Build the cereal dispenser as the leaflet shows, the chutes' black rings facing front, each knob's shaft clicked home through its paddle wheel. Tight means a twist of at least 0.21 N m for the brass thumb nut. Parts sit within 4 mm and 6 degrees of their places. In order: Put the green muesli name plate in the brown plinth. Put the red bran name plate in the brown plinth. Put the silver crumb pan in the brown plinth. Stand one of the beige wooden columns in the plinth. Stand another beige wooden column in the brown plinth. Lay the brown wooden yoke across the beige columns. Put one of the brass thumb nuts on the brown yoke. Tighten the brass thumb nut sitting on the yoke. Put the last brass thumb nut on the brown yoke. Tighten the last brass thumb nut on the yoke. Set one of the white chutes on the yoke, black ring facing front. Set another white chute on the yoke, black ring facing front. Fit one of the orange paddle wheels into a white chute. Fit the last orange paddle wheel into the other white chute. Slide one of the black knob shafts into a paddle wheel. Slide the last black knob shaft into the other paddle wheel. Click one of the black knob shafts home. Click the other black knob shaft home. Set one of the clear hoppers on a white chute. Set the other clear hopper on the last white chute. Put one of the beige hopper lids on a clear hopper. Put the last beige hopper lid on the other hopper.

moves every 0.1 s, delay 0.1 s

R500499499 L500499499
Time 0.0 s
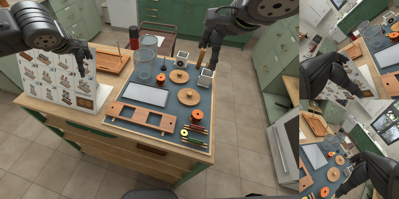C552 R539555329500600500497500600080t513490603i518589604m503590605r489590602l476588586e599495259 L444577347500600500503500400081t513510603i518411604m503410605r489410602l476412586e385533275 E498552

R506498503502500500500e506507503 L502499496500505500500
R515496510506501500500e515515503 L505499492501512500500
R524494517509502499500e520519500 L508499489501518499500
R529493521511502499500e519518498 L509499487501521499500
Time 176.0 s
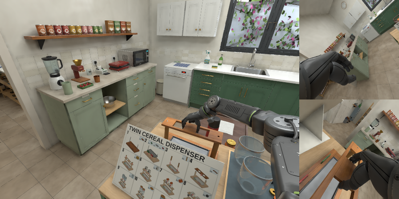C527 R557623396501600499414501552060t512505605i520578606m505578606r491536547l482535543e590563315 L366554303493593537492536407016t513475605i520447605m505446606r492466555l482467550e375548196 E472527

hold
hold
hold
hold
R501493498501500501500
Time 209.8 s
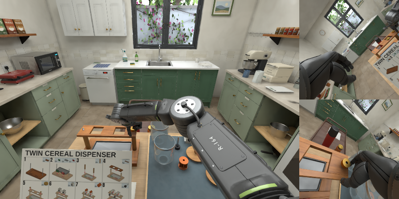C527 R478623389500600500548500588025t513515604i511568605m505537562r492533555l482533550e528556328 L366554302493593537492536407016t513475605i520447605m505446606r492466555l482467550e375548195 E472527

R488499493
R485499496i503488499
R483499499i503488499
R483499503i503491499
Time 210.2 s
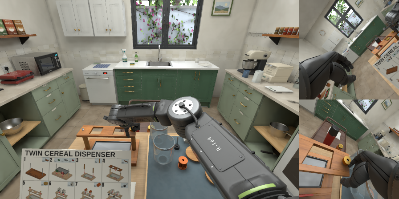C527 R475622388500600500548500588019t513515604i513557604m505537562r492533555l482533550e524557328 L366554303493593537492536407016t513475605i520447605m505446606r492466555l482467550e374548196 E472527

R487501506
R493501508i501502501
R498500509i500505501
R502499509i499506501
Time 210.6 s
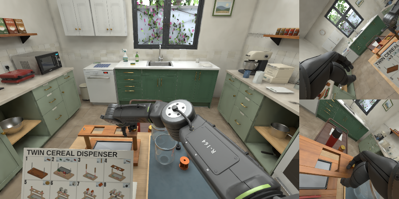C527 R472623390501600500548500588018t513515604i515555604m505537562r492533555l482533550e522558326 L367555303494593537492536407016t513475605i520447605m505446606r492466555l482467550e376548196 E472527

R504499509i499508501
R506500510i498510501
R509500510i498512502
R512500509i497513501
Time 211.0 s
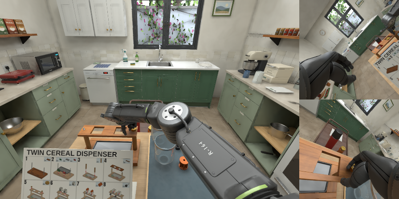C527 R473623393500600500547500588019t513515604i514557605m505537562r492533555l482533550e521560326 L367555303494593537492537407016t513475605i520447605m505446606r492466555l482467550e376548196 E472527

R515500506i497513501
R517500502i497513500
R517500498i496509500
R515499494i497502500
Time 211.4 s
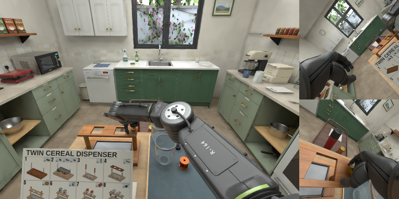C527 R476623394500600500547500588026t513515604i512571605m505537562r492533555l482533550e524559327 L367555302493593537492536407016t513475605i520447605m505446606r492466555l482467550e375548195 E472527

R511498492i500497500e508494503
R507499491i502493500
R505500490i502493500
R503500489i501493500
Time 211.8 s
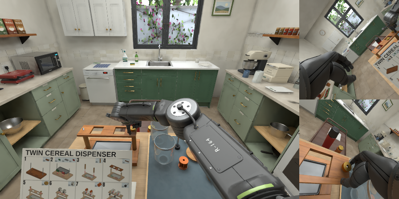C527 R478622393500600500547500588026t513515604i512570606m505537562r492533555l482533550e527557328 L366554303494593537492536407016t513475605i520447605m505446606r492466555l482467550e375548196 E472527

R502500487i501491499
R498499487i501490499
R495499488i502489499
R491499490i502488499
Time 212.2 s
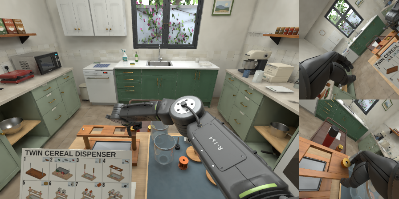C527 R478623389500600500548500588025t513515604i511569605m505537562r492533555l482533550e528556328 L366554302493593537492536407016t513475605i520447605m505446606r492466555l482467550e375548195 E472527

R488499493
R486499496i503489499
R484500499i503490500
R485501504
